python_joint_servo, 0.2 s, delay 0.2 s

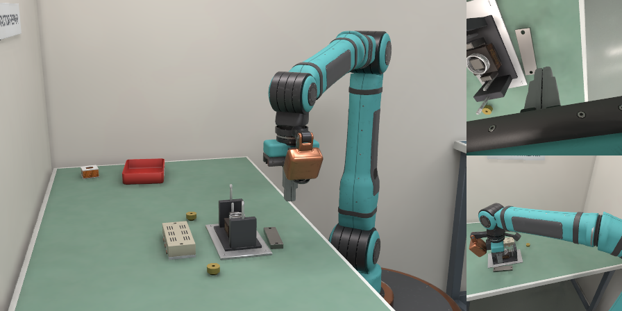R joints -53 -8 107 0 80 -41, 373 414 965, 0 0 -100, -100 -8 0, 0. Camera 649 1530 1359, -13 -96 -26, -99 14 0
arm.servo_j([-0.927, -0.131, 1.866, -0.005, 1.403, -0.723])
arm.gripper.move(0.000)

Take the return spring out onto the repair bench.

arm.servo_j([-0.809, -0.062, 1.770, -0.004, 1.432, -0.841])
arm.gripper.move(0.056)
